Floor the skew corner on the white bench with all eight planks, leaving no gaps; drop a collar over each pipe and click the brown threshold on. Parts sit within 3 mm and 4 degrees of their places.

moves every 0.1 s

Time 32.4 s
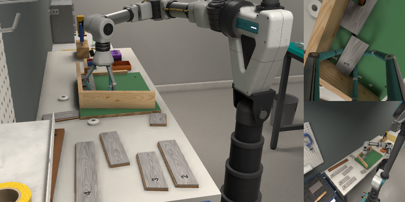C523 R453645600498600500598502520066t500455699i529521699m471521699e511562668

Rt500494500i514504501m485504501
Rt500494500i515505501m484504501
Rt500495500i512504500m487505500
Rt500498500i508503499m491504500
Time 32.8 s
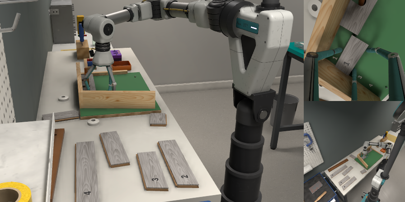C523 R453644600498600500598502520089t500448700i544525700m456525699e511562668

hold
R502499500500500501500t500501500i499500500m499501501
R505497501498500508500t500505500i493497501m506497501
R508494501496500517500t500508500i488494500m511494500
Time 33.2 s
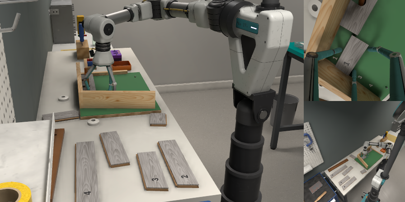C523 R453644600497600500598503520094t500448699i547527699m453526699e512562669

R511493503495500524500t500510499i487493499m515492499
R513493502494500527500t500508499
R512495501494500525500t500499500i502501500m497502500
R510496500494500523500t500499501i503502501m496502501
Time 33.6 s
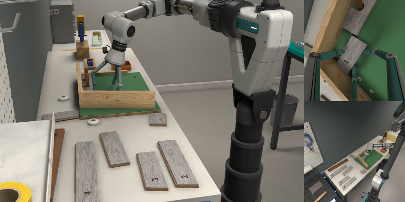C523 R454642600467594493592534519067t500459699i535520699m466520699e526558678

R506498500495500522500t500499501i502501501
R502499499495500521500t500502500i499499500m501499500e530495513
R497499497496499519500t500504499i494497499m506497499
R493499496497499516500t500508499i490494499m510494499
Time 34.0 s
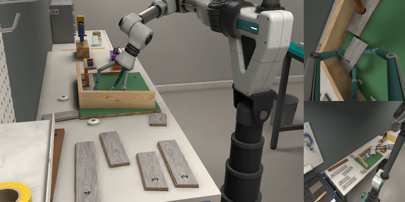C523 R454641600445582488581557517069t500459699i535520699m465520699e536556682

R490499497497500513500t500510499i488493498m512493498
R489500497498500511500t500499501i501501501m499500501
R489501497498500511500t500495501i507504501m493504501
R489500496498500511500t500497501i505503502m494503502
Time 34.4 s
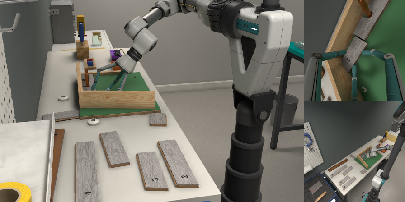C523 R449641599433573486571568515060t500463699i531518699m469518699e537556683

R489500496498500511500t500499500i502501500m498501500
R490500496498500509500
R494499497498500506500
hold
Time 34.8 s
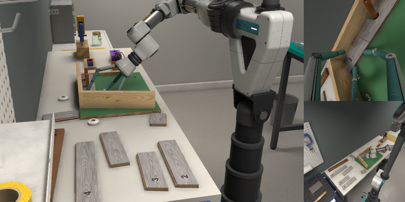C523 R445641598426565484564576513065t500462699i534521699m468520699e536557682

Rm499499501
Ri500498501m499498501
Ri500497501m498497501
R500499500
R507497501
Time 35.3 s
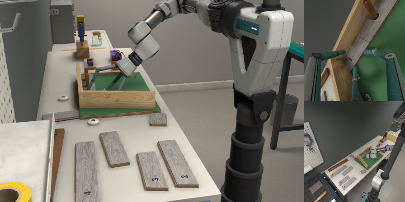C523 R445640598425564484563576513065t500462699i533521699m467521700e536557682

R513492503501499500500t500499500m497497500
R507477502502493498500i501498500
R495462502503486495500t500497500i502501500m498501500
R480452499504479492500i502503500m499503500
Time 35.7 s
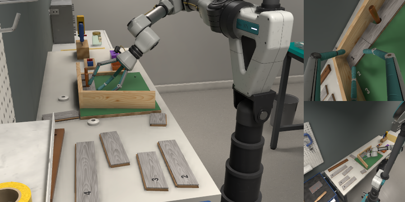C523 R447635599428567480564574519067t500460699i534518700m464518700e542554684

R472450497504475491500e505483500
R466450495505472491500t500498500i503502500m498502500e490490496
R462453493506469490500t500497500m498502500
R461457490507465489500t500499500i501501500m499501500
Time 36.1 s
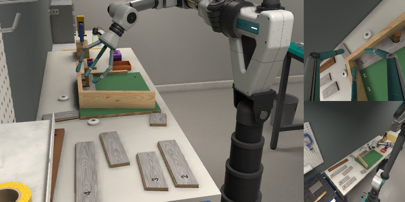C523 R435618597448578464562563547074t500457699i537521700m463522700e540551683

R461468482509461489500t500497500i503502500m497502500
R464479474512458490500t500498500i502501500m498501500
R468489464515457492500t500496500i504502500m496502500
R472494457517457494500t500498500i501501500m499501500
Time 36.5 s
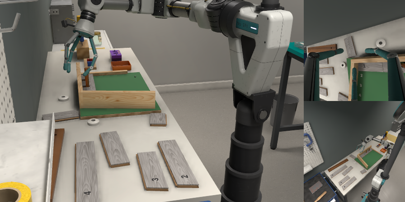C523 R424612588479588458537547580081t500453699i540523700m460523700e515561672

R475499452518457497500t500496500i504502500m496502500
R479505449519457498500t500498500i502501500m499501500
R482521453518459499500t500497500i503502500m497502500
R486540459517462500500t500498500
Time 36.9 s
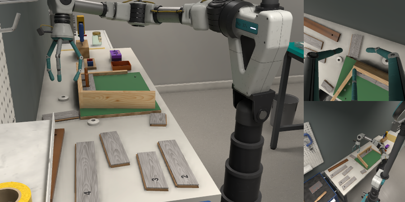C523 R418614574499595470498530595086t500451699i543525700m458525700e490566646

R491555471513470500500
R495559482510478501500
R498551492506487502500
R501540497503492502500
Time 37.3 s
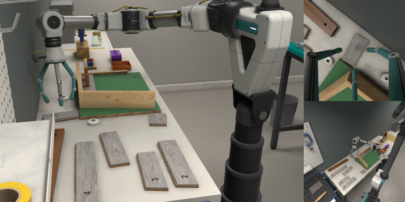C523 R416636567506599484468517593089t500449699i544525700m456526700e483571632

R501523500
R502511500
hold
hold
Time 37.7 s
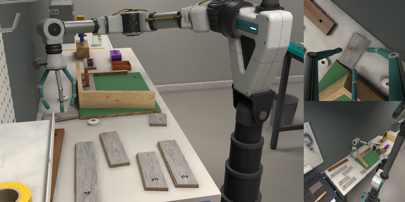C523 R416640567506599484466517592089t500449699i544525700m456526700e483573632

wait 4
R502498500
hold
hold
R502499499
R502499499501500500500
hold
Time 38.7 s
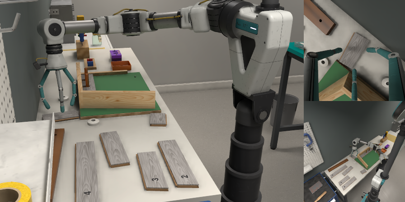C523 R416640567506599485466516592089t500449699i544525700m456526700e483573632

R500505499
R498514498501499500500
R497520498
R498520498
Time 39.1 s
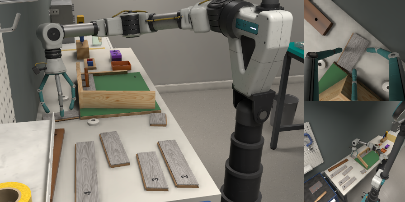C523 R415644567506599486465515592089t500449699i544525700m456526700e483575631

R500513499
hold
Ri501500500
Rt500502500i499499500m501499500
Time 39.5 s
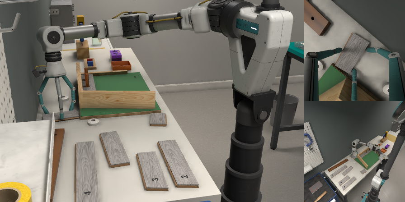C523 R415647567505599486465515592089t500449699i544525699m456525699e483576630

Rt500507500i494496500m506496500
Rt500512500i489494500m510494500
Rt500512500m511494500
Rt500512500i490495500m511494500
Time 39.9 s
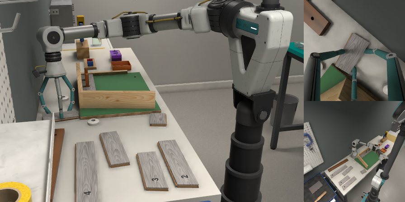C523 R414647567506599486465515592069t500460700i535521699m465521699e483576630

Rt500502500i498498500m502499500
Rt500507499i492494499m508494499
Rt500512497i486490497m514491497
Rt500515497i483489496m516489496
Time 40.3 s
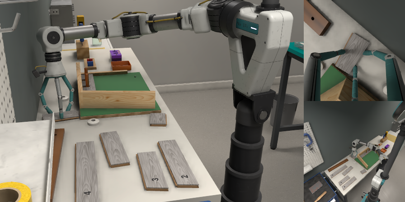C523 R415648567506599486465516592059t500460699i527520698m473520698e483576630

R502499499
R502496499i492490498
R502491499e499495500
R502486499e499492501
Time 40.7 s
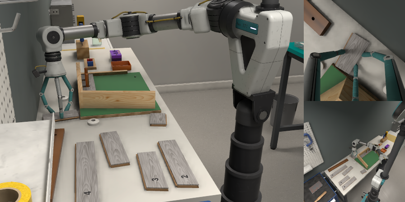C523 R415647567506599486465515592054t500460699i522520698m477519697e483576630

R502480500
R502479500
R501483500
hold
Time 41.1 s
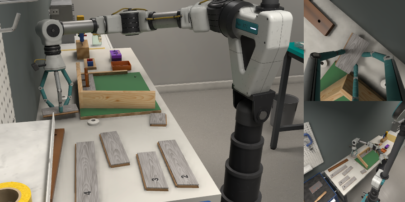C523 R415641567506599486465515592054t500460699i522520698m477519697e482572631

R502496499
hold
hold
R502488500
R502475501
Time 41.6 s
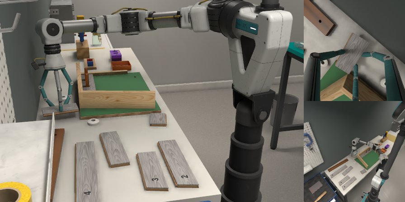C523 R415639567506599486465515592054t500460699i522520698m477519697e482572631

R502456502500501501500
R504443504500503500500
R507437511500507500500
R510439521500512500500
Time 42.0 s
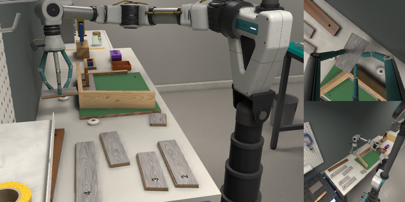C523 R416621569505599485469515594054t500460699i522520698m477519697e482565632

R516455538500520500500
R522473553500528500500
R526489563500533500500
R527495567499536500500
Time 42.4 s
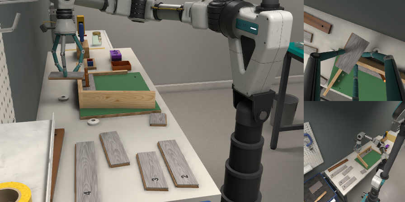C523 R421612584500599485496515599054t500460699i522520698m477519697e491562647

R527498567499536500500
R527498566500536500500
R528499565500536500500
R528499565500536499500
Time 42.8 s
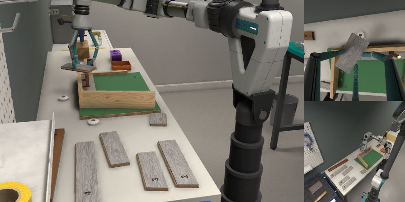C523 R430612611492599486543516589054t500460699i522520698m477519697e507560666

R527503565500536499500
R526506565500536499500
R526513563500535500500
R526519562500534500500
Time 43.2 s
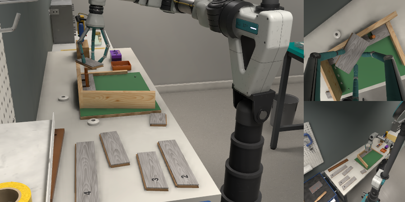C523 R439615633487599490576516563054t500460699i522520698m477519697e526556678

R525527559500532500500
R522534555500530500500
R519539547500526500500e533492511
R516541539500521500500e526496508
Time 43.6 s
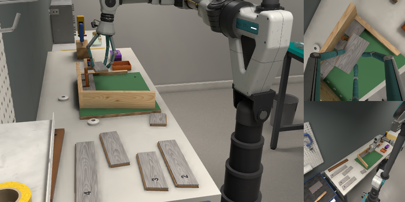C523 R445626651485599494592516536054t500460699i522520698m477519697e541552684

R512536528500515501500
R509528518500510500500
R505515509
R503506503501503500500
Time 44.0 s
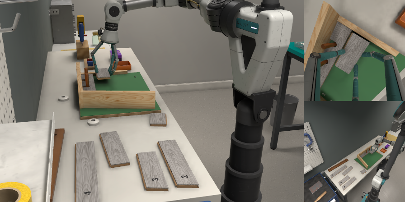C523 R448637659484599496596516522054t500460699i522520698m477519697e545551685

hold
R502498499
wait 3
R501498498
hold
hold
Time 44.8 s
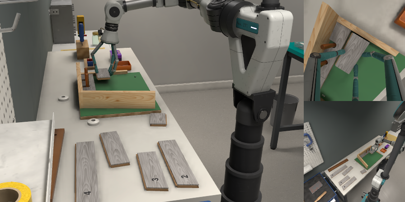C523 R448637659484599497596516521054t500460699i522520698m477519697e545551685

hold
R501503499499500501500
R501508500
R501513501
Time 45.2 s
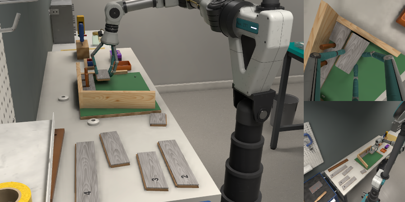C523 R448639659483599496596517521054t500460699i522519698m477519697e545551685

R501513501
R500512501
R500509501i495491498
R501506501t500510499i500494500m500494500
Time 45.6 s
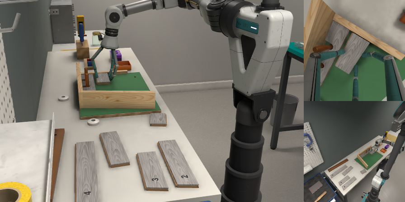C523 R448644660483599496596517521054t500460699i522520698m477519697e545551685

Rt500499500i511500502m490500502
Rt500493500i518504502m483504502
Rt500492500i519505501m483505501
R501500500i515506501m486505501
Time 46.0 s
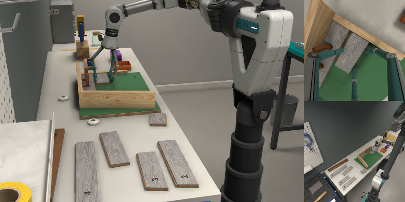C523 R448644660483598496596517521078t500453699i538522699m462522699e545551685

Ri511505500m490504500
Rm492504500
R502500500500500502500m495503500
R505498500498500509500i503503501
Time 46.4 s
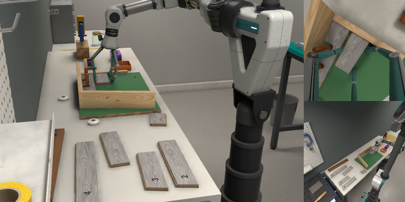C523 R448643660482598496596518521089t500452699i545525699m455525699e545551685

R509495501496500518500t500503500i499501501m501501501
R513495502494500526500i496498501m504498501
R513495502493500530500t500504500i495498500e565491507
R508497500493500530500t500503500i495498500m505498500e557501504
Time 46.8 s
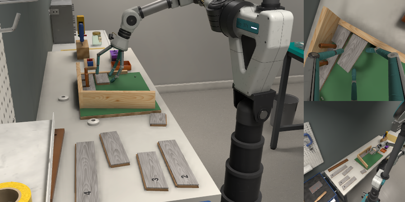C523 R449642661455589490587546519081t500456699i541523699m458523700e561547687

R500498498493500529500t500503500i495498500m505499500
R495499497494500524500m505498500
R492500497496500519500t500504500i496497500m504498500
R494499497498500512500t500509499i490494499m510494499
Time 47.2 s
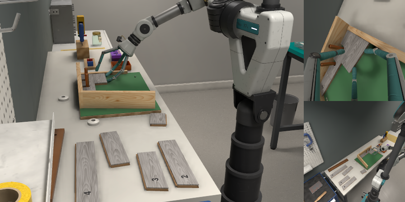C523 R446641660433573485571569515071t500460699i536521699m463522699e574549688

Rt500499500i499500500m501499500
R497499497499500502500i502500500m499500500
hold
R498499497i503499500m497499500
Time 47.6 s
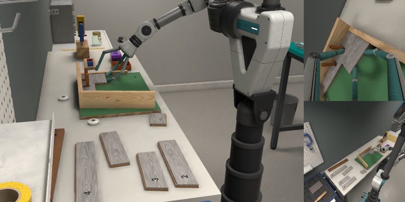C523 R446641660431570485569571514071t500458699i535522699m465522699e575551688

Ri504499501
R500498497i504498501m497498501
R507496498
R514492497i504498501m498498501
R517481484497499499500m499499500
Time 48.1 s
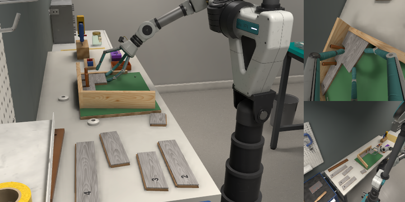C523 R448640660431570485569571514074t500458699i539520700m461521700e578550688

R514471468494498499500t500499501i499501500m500501500e514500498
R510466448491496498500t500499500m501501499e506501499
R507466436489495497500t500498500m500501500
R506468429487494497500i500501500m500501500
